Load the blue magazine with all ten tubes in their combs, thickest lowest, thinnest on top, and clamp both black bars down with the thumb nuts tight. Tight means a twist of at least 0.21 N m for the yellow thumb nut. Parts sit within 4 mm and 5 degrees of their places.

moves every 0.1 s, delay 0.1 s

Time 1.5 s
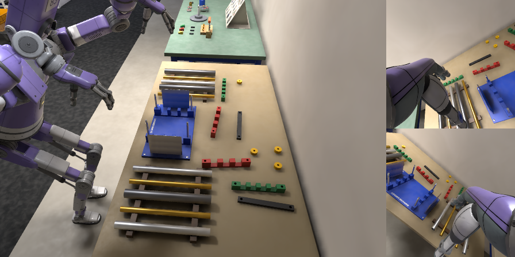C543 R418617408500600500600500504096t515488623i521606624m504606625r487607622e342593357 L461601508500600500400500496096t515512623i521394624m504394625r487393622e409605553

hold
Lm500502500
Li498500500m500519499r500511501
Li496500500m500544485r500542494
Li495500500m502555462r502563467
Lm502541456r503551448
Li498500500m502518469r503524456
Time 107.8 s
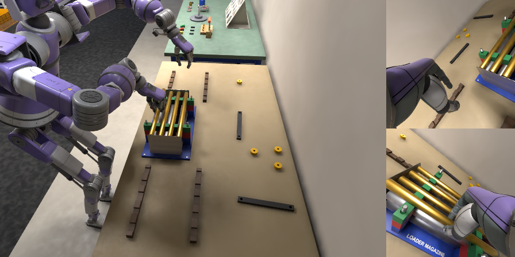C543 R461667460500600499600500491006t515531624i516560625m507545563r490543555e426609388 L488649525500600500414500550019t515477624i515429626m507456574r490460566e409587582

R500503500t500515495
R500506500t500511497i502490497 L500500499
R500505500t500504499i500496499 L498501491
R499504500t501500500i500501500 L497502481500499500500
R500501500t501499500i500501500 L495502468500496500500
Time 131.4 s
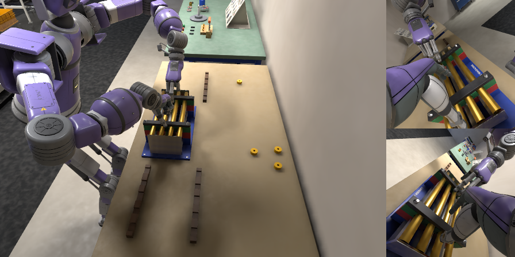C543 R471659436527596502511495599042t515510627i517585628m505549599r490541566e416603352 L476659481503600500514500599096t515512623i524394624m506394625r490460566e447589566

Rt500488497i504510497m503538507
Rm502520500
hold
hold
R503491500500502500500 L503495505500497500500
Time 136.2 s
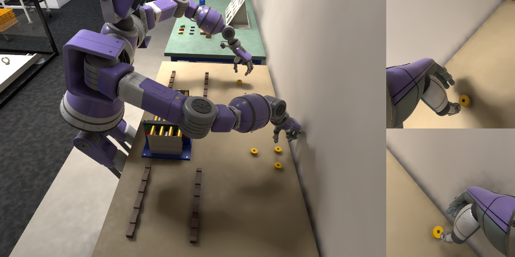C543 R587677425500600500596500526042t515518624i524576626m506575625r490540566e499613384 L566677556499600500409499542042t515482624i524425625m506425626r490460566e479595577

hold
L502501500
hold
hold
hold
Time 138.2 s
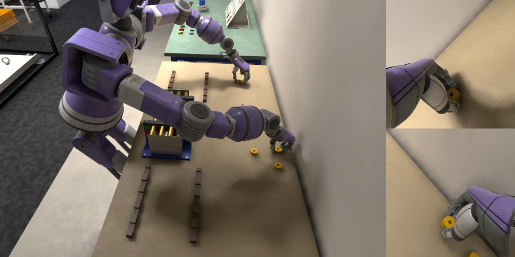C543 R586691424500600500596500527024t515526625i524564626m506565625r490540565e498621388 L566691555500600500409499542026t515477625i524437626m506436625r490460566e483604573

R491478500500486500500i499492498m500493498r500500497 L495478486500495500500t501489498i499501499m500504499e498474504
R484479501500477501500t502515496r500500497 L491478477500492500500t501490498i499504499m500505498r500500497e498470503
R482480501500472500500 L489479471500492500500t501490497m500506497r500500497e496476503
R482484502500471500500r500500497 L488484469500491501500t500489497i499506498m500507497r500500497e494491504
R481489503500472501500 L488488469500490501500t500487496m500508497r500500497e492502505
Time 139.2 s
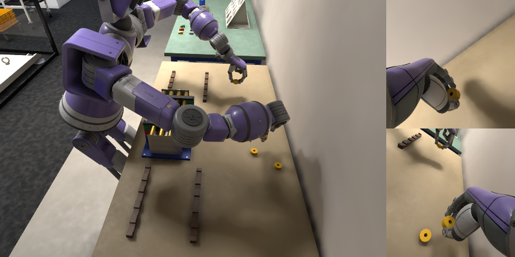C543 R566672426500600499526500596022t515527624i524564626m507565625r490541557e495616377 L553670522500600500400500508022t516474624i523436625m507437625r490459557e480593576

R468481504500451501500 L481479445500483500500r500499499e533494474
R468482503500452501500 L481479447500484500500e536492467
R467481504500451501500 L480478445500483501500e540491458
R468482503500452501500 L481479447500484501500e538491453
R469481503499452501500 L482481451500485501500e533490451
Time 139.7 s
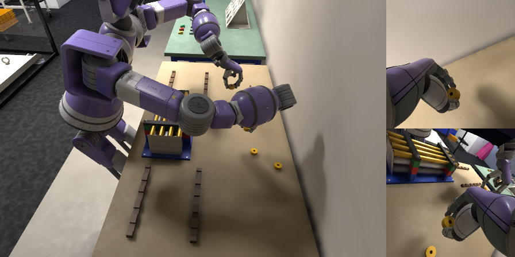C543 R549662428501600500440501580022t515527624i524564626m507565625r490542556e499610383 L542659493500600500403500476022t516474624i523436625m507437625r490458556e498589560

R469480504499452501500e507484510 L483483456500486501500e528487450
R470483504499455501500e507477505 L487488468500490501500e519490460
R473485503499460501500t503515496r500501500e506470503 L492492480501494500500
R480489502499471501500e503473503 L497496491
R487492501500481502500e502480504 L499498497500499501500
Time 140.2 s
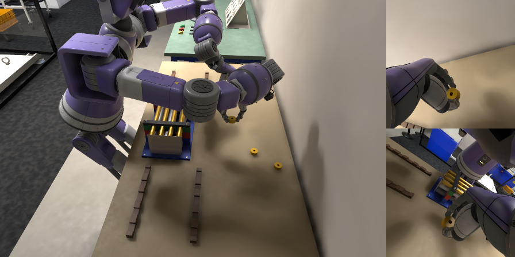C543 R534653430501600500401501511022t515527624i524564626m507565625r490543556e502600386 L535652475500600500409500458022t516474624i523436625m507437625r490458556e510585538

R494497501500491502500
R498499500
R500500500500499500500
hold
hold
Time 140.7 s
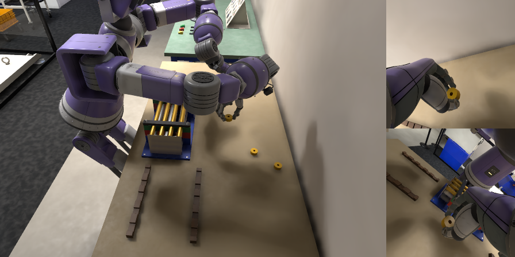C543 R531651430500600500400500498023t516527624i524564626m507565625r490543556e503595387 L535651475499600500409499458022t516474624i523436625m507437625r490458556e511584537

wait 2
B496500500
B485500500
R498499500 L499500500500500499500 B470501499
B456502499
B448502499
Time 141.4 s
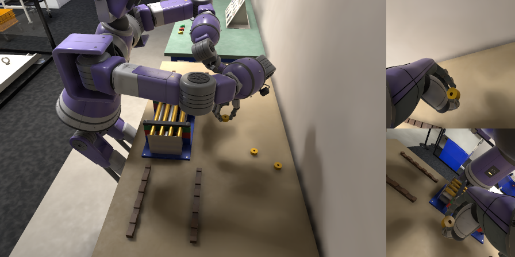C543 R526652430499600500400499499022t516527624i524564626m507565625r490543556e496595388 L530652475499600500409499458022t516474624i523436625m507437625r490458556e505584538

B445501499
B447501498
L501500499 B454501498
Lt499486496i500505499m499508497r500499500 B466501499
B480501500
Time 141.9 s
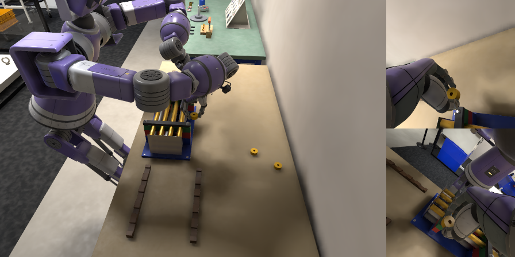C543 R496651433500600500400500499022t516527624i524564626m507565625r490543556e468595390 L501651478500600500409500459022t516474624i523436625m507437625r490458556e477584540

hold
hold
hold
hold
hold
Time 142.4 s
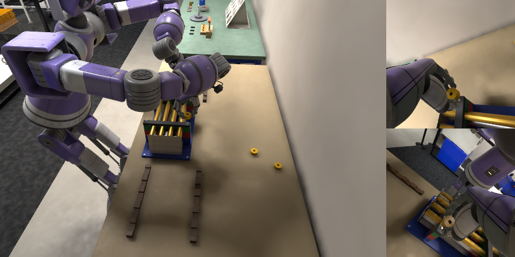C543 R493652434500600500400500499022t516527624i524564626m507565625r490543556e463595391 L497652478500600500409500459022t515473624i524436625m506436625r490457556e472584541

hold
hold
R501505501 L501505501
R501509501e501500503 L500509502
R501510501e502498504 L500511502
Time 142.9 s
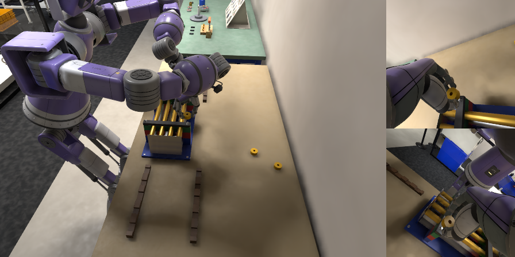C543 R492652434500600500400500499022t516527624i524564626m507565625r490543556e463595391 L497652479500600500409500459022t515473624i524436625m506436625r490457556e472585541

R502508502e502498505 L501510502
R501505501500499500500e501499503
R500502500 L500501500500499501500
hold
L500500500500500500500
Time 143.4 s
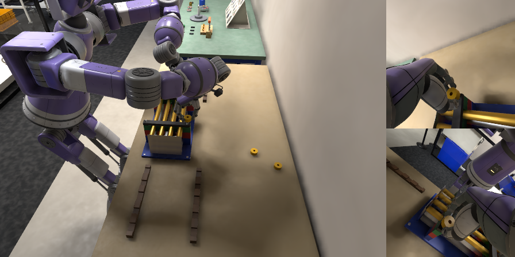C543 R492656434500600500400500498022t516527624i524564626m507565625r490543556e464595393 L497656479499600500409499458022t515473624i524436625m506436625r490457556e472587541

hold
hold
R500503500 L500503501
R500506500 L500506501t501487497
R500507501 L500507500
R500505500500504500500 L500506500500504499500
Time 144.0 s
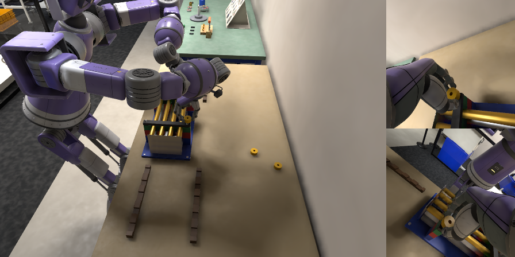C543 R492657434500600500400500498022t516527624i524564626m507565625r490543556e464595393 L497657480499600500409499458022t515473624i524436625m506436625r490457556e472588541

R500503500500523500500 L501504500500523499500
R500502500500544500500e488503471 L501502500500543500500e483492536
R500501499500552500500 L500501500500552501500
R501500499500554500500e477500457 L500501500500554500500e475493541
R501500499501554500500 L499501500499555500500
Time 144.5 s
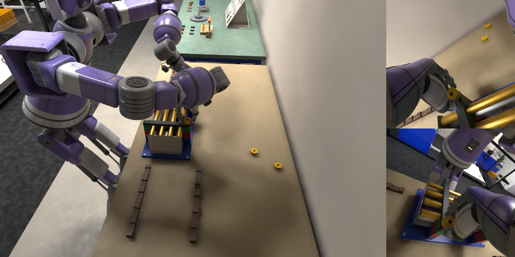C543 R492659434500600499413500550022t515527624i524564626m507565625r490543556e459597383 L497659479499600501401499510022t516474624i524437625m506438625r490457556e467586553

R500499499501550500500e472496460 L499501500499551501500e482483518
R500499499501534500500 L500501500499533500500
R500499499501513500500 L501501501499512499500
Lt498486496
hold
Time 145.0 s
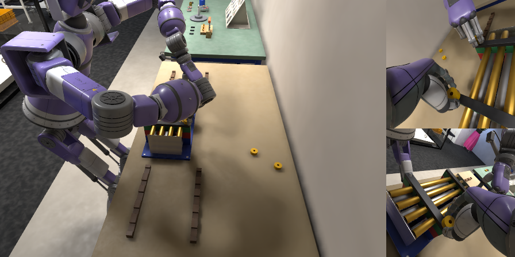C543 R492659434500600500466500594022t515528624i524564626m507566626r490543556e449596367 L497659479500600500431500572022t517474624i524436625m506437625r490457556e459580563

R500500500t503511497i498493498m499494498 Lt498489497i499504499m500506498
R500500502t501504499i499497499m500498499 L502501499t499496499i500501499m500502499
R499501504t500499500i500501500m500501500 L503502497t500501500i500499500m500499500
R499502506 L504503496i500498500
R497503507t500500499i501503500m500503500 L504503496t501500500i500497501m500497501
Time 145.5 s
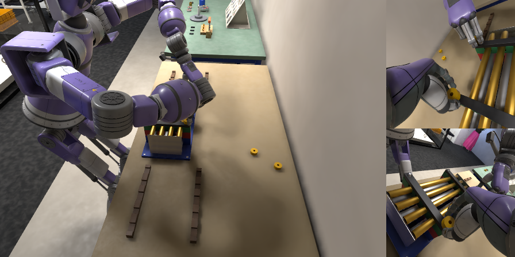C543 R492659435500600500466500594025t515525624i524564625m506565625r490543556e449596367 L497659479500600500431500572024t517476624i524436625m506438624r490457556e460581562

R490503507t500501499i500504500m500503500 L503501497t500499499i500497500m500497500
R482502508t500501499i500507500m500506500r500499501 L502500498t500500499i500494500m500493500r500500501
R484501515t502503500i500507500m500506500r500498505 Lt499500499i500493500m500492500r500502505
R492501523t503507500i500505500r500499505 L502500500r500501505
R503501525t500510499r500499505e513498516 L510501502t498497500r500501505
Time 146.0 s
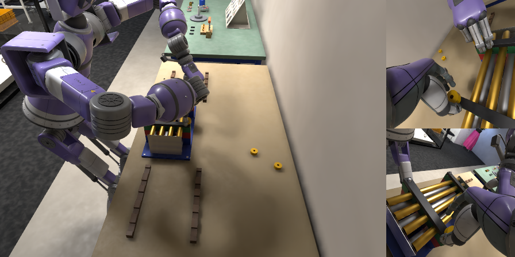C543 R487660439500600500467500594045t516512625i524571626m507572625r490542557e448596367 L498660478500600501431500572038t516483624i524429625m506430625r490457558e461581561

R512500523t494513499r500499505 L518501503t498496500r500501505
R518500511t492508499r500499505 L520500494t497494500e507504491
R517502497t494502500 L515501482t498492499r500501503e511506486
R510501485t498498500 L505500476t501492499e512505483
R503500478t500497501 L496499476t505492500e510504485
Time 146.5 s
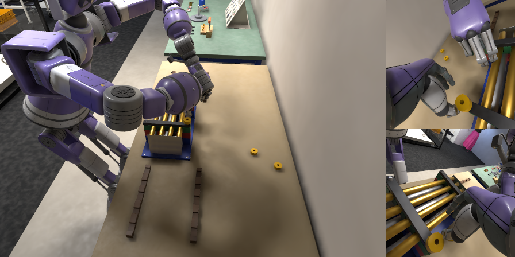C543 R492660446499600500466500594035t515523624i524574626m507574625r490540565e454597374 L505660476500600500431500572042t510484624i524427625m506427625r490459565e464582557

R495500477t502495501 L488500484e505504493
R487501478t506493501 L484500495t507500501e500503500
R482501489t510495501 L484500508t504502501e493501512
R481501502t512500501 L486500518t503505501
R488500515t507503500 L494501524t499507501
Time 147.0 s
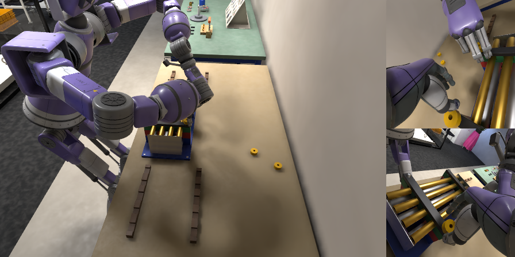C543 R489660436500600500466500594043t513516624i524574626m507574625r490541566e448597367 L500660470500600500431500573031t518473624i524427625m506427625r490460566e465583555

R496500523t504504500 L504502525t495511501
R505500524t501504500 L513502518t492510501
R513500521t497505500 L520501508t491507500
R518501510e511499514 L519500493t490499499
R517501497t493500500 L515500481t491496499
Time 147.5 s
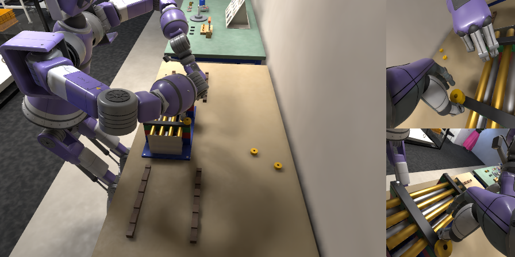C543 R488660447500600500466500594037t523522625i524574626m507574625r490541566e452597372 L502660479500600500431500572045t519488625i524427625m506427625r490460566e461583561

R511500485t494499499 L506500475t494493499e513497480
R504500476t495497500 L497499476t501490500
R495501474t498494500 L489499483t508491500
R487502478t502491501 L483500493t510494501
R481502489t508492501 L482501507t510500501
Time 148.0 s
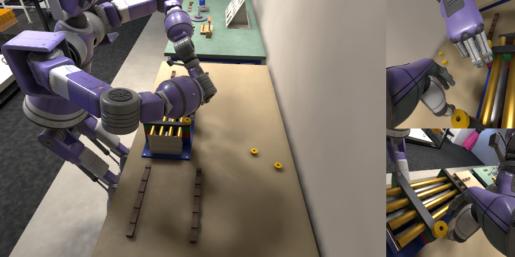C543 R493660440500600500466500594033t506526623i524574626m507574625r490541566e451597370 L504660469500600500431500573035t505478623i524427625m506427625r490460566e466582553

R481501502t511497501 L484501518t509505502
R487500515t509502501 L492502525t506510502
R495500523t506504500e508497509 L503503527t500516503
R505500525t502507500 L512503520t494516502
R513500521t497510500 L519502509t491513501
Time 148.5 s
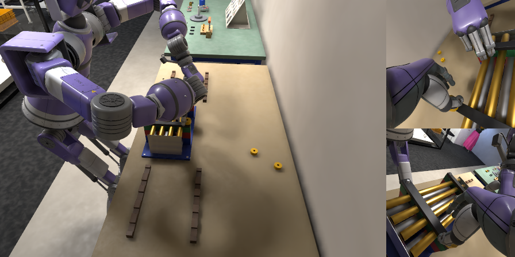C543 R486661441500600500466500594047t521512625i524574626m507574625r490541566e449597368 L498660476500600500431500573033t528475624i524427625m506427625r490460566e461583561

R518500510t495507500 L519502493t491503500
R517501497t493503500 L515501481t491498499e513497481
R510501485t494500500 L506499476t492492500e513497479
R503501477t495497500 L498499475t498486500
R496501475t498493501 L489499482t507486501
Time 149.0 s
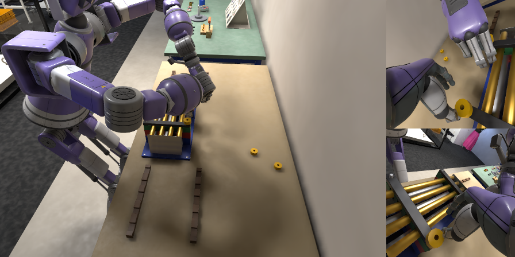C543 R493660445500600500466500594031t515528624i524574626m507574625r490541566e453598373 L506661474500600501431499573051t506493623i524427625m506427625r490460566e465582555

R487502478t502490501 L482501492t511489501
R481501488t508491502 L481501506t511497501
R480501502t511496501 L484501518t510503501
R487500516t510502500e502496501 L492502525t507509501
R496500523e509495509 L502503527t501514502e487498516
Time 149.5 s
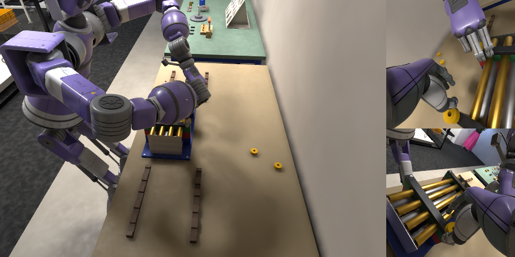C543 R487661437500600500466500594044t513515625i524574626m507574625r490541566e448598366 L499660471501600500432500573025t518467622i524427625m506427625r490460566e464583557

R505499525t502506500 L512503521t494517502
R513499522t497508500 L519502510t488515502
R518501510t495506500 L519503495t486505500
R518501499t494503499 L516502483t490498500
R510501495t495500500 L509500485t492491500
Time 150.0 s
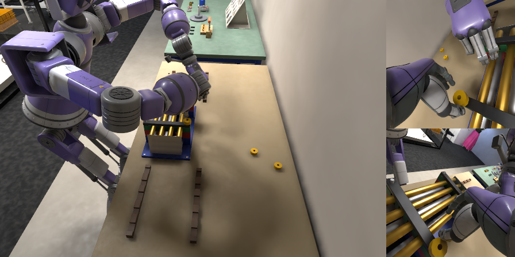C543 R490661447500600500466500594037t520522625i524574626m507574625r490541566e453597373 L503661478500600500431500572050t518493624i524427625m506427625r490460566e462582559

R503500496t495497500 Lt498487500
Rt496497500 L499499497t503486500
R500500500t498497500 L499500498t506488500
Rt499497500 Lt507491500
Rt501498500 Lt508493500
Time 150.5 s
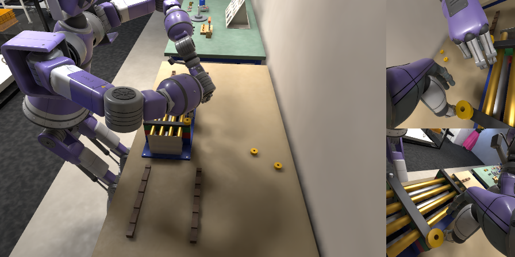C543 R493661446500600500466500594037t513522624i524574626m507574625r490541566e454598374 L506661474500600500431500573040t508482624i524427625m506427625r490460566e465582556

Lt508496500
Rt502499501 Lt507498500
R500500497 L499500497t507501500
R500499488t502499501 L496500489t506503501
R499499479t503498500 L493500482t506504501
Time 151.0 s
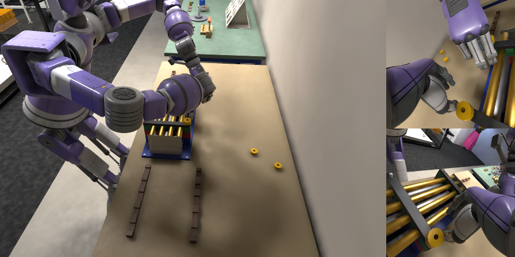C543 R493661446500600500466500594037t514521624i524574626m507574625r490541566e454598374 L506661474500600500431500573033t514475624i524427625m506427625r490460566e465582556

R494500476 L487501486t506506501
R487501479t506495501e486496483 L483501496t502505500e499500502
R482501491t509497501 L485500510t497502500
R483500505t509501500 L488500519t495501500
R489500516t504503500 L496501525t494502500
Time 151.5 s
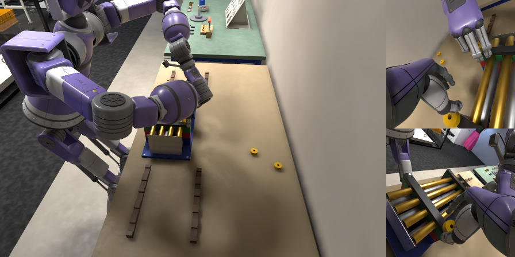C543 R489661436500600500466500594043t515516625i524574626m507574625r490541566e448597367 L500661470501600500431500573036t520478624i524427625m506427625r490460566e465583555

R497500522t501503500 L505501525t492505500
R506500523t497503500 L514501517
R514500520t494505499 L519501505500500500500t488499500
R518501509t493503499 L518501491t491495500
R517502496t493500499 L514501482t495495500
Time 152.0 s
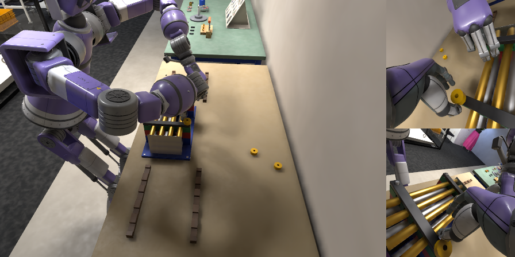C543 R488660447500600500466500594037t521522625i524574626m507574625r490541566e452597372 L502661479500600500431500572042t514484624i524427625m506427625r490460566e461583561

R510500484t497499500e498498497 L507500486t499495500e509497486
R503500477t498497501e492497489 L501499495t502496500
R494501475t501494501e488498484 L499499499t505497500
R487501479t504493501 Lt506499500
R483501490t508495501 Lt506500500
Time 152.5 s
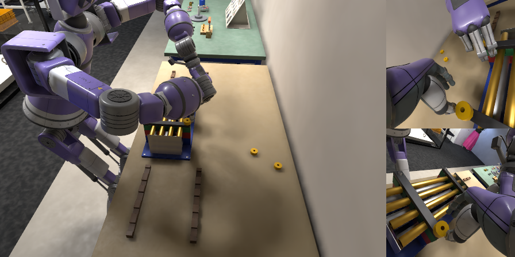C543 R493661439500600500466500594036t507523624i524574626m507574625r490541566e451597370 L506661474500600500431500572036t509478624i524427625m506427625r490460566e465582556

R482501503t510499501 Lt506501500
R488500516t507503500 Lt507502500
R496500523t504506500 Lt508503501
R504500524500500500500t500508500 Lt508504501
R512499520t496510500 Lt508505501
